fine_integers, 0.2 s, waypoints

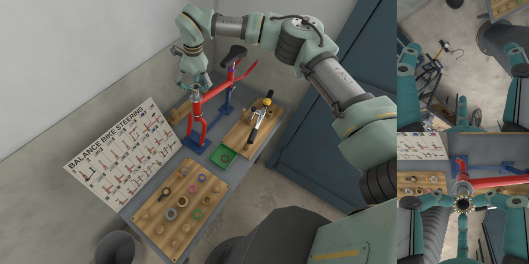R 589 -403 369, 0 0 -100, -56 -83 0, 35, tips 0 -25 133, 23 13 133, -22 13 133. L 408 349 594, 0 0 -100, 0 -100 0, 142, tips 0 82 147, 71 -41 147, -71 -41 147. Base. Camera 246 47 897, 34 -45 -82, -82 -57 -3
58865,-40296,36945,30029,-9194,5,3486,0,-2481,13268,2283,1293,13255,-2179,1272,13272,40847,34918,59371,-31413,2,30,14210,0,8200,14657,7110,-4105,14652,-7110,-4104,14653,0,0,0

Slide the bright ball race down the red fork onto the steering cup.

58799,-40309,36207,30031,-9195,3,2002,0,-992,12368,174,92,11754,-88,255,11868,40849,34914,59369,-31406,1,21,14210,0,8202,14656,7110,-4105,14652,-7111,-4104,14652,-11,-6,-2
